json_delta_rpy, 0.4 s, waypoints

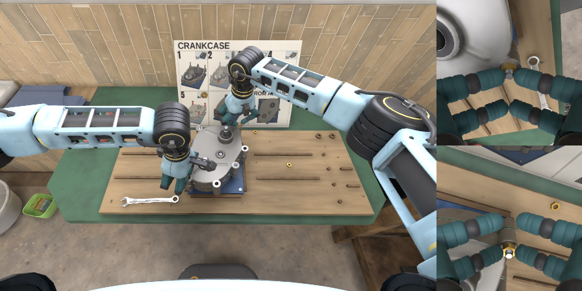R 573 -62 104, 8 2 -100, 30 -95 0, 10, tips 19 -13 109, 19 14 109, -19 13 109, -19 -14 109. L 369 101 105, 2 8 -100, -95 30 0, 7, tips 19 11 108, 19 -11 107, -19 -8 108, -19 8 108. Base. Head 0 55. Camera 125 0 606, 57 0 -82, 0 -100 0

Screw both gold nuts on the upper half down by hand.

{"right": {"position": {"x": 0.7, "y": -3.5, "z": -1.7}, "rotation": {"roll": -0.1, "pitch": 0.3, "yaw": -8.2}, "grip": 0.00, "thumb": {"thumb_x": 0.0, "thumb_y": 7.6, "thumb_z": 0.0}, "index": {"index_x": 0.0, "index_y": -7.4, "index_z": 0.0}, "middle": {"middle_x": 0.0, "middle_y": -1.1, "middle_z": 0.6}, "ring": {"ring_x": 0.0, "ring_y": 1.7, "ring_z": 0.3}}, "left": {"position": {"x": 0.5, "y": 0.3, "z": -2.3}, "rotation": {"roll": 0.2, "pitch": 0.1, "yaw": 0.3}, "grip": 0.14, "thumb": {"thumb_x": 0.0, "thumb_y": 4.5, "thumb_z": 0.9}, "index": {"index_x": 0.0, "index_y": -5.0, "index_z": 1.8}, "middle": {"middle_x": 0.0, "middle_y": -7.5, "middle_z": 0.5}, "ring": {"ring_x": 0.0, "ring_y": 9.0, "ring_z": 0.4}}, "base": {"forward": 0.0, "left": -0.2, "turn_left": 0.0}, "head": {"pan": 0.1, "tilt": 0.0}}
